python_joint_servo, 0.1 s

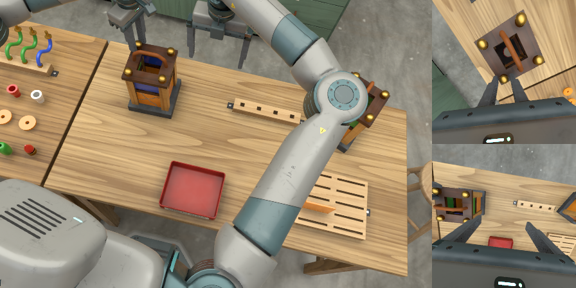R joints 106 25 -90 82 -77 98 -122, 665 -123 296, 0 0 -100, 0 -100 0, 128. L joints 102 22 -99 73 102 -89 -60, 717 132 209, 0 0 -100, -94 34 0, 34. Torso joints 699. Base. Camera 74 -196 1053, 41 2 -91, 22 -97 8
right.servo_j([1.846, 0.433, -1.578, 1.436, -1.340, 1.710, -2.122])
right.gripper.move(0.128)
left.servo_j([1.773, 0.385, -1.727, 1.278, 1.774, -1.547, -1.041])
left.gripper.move(0.034)
torso.move(0.699)
base.move(0.000, 0.000, 0.000)

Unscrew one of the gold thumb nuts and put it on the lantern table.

left.servo_j([1.751, 0.388, -1.686, 1.279, 1.743, -1.571, -1.712])
